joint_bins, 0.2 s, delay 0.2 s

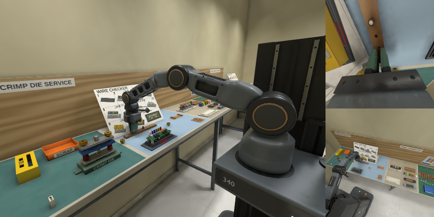R joints 78 65 50 0 65 95, 188 -607 34, 0 0 -100, -12 99 0, 8. Torso joints 467. Base. Camera 572 111 366, -63 -74 -26, -76 65 -3

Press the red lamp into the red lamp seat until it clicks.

131 96 171 128 117 125 0 128 128 128 128
